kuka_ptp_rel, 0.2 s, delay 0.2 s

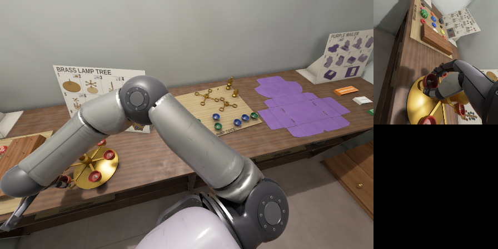R joints 121 -15 68 88 -95 -48 77, 406 275 108, 0 0 -100, 82 57 0, 33, tips 13 15 105, 20 61 106, 5 61 105, -8 36 47. Torso joints 694. Base. Head -31 54. Camera 114 -37 557, 51 -30 -81, -51 -86 0

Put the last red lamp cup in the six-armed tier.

PTP_REL {A1 0.04, A2 0.17, A3 -0.06, A4 0.25, A5 -0.10, A6 0.06, A7 0.12}
GRIP(18.9)
